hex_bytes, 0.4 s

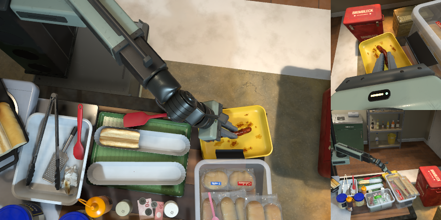R 213 996 159, 67 73 -16, -12 -11 -99, 13. Camera 1070, 0 97 23, 100 0 0

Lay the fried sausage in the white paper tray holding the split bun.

8B681C737801803800E63
